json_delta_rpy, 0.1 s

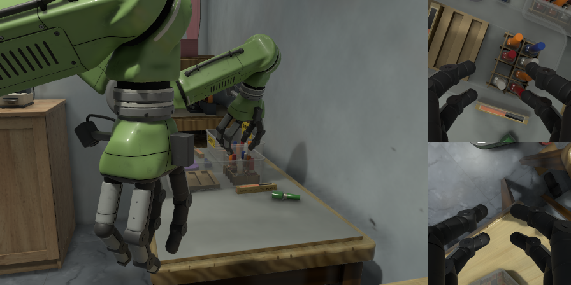R 389 -58 134, -1 0 -100, 17 99 0, 24, tips 18 -20 147, 18 20 147, -18 20 146, -18 -20 146. L 403 496 123, -24 30 -92, 70 71 5, 54, tips 19 36 147, 18 -34 147, -18 -34 147, -18 34 147. Base. Camera 533 -370 337, -21 95 -23, 97 22 1

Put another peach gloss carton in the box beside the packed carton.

{"left": {"position": {"x": 1.5, "y": -3.1, "z": 0.1}, "rotation": {"roll": -0.7, "pitch": -0.9, "yaw": 7.5}, "grip": 0.68, "thumb": {"thumb_x": 0.0, "thumb_y": 5.4, "thumb_z": 0.0}, "index": {"index_x": 0.0, "index_y": -5.9, "index_z": 0.1}, "middle": {"middle_x": 0.0, "middle_y": -5.3, "middle_z": 0.1}, "ring": {"ring_x": 0.0, "ring_y": 5.4, "ring_z": 0.1}}}
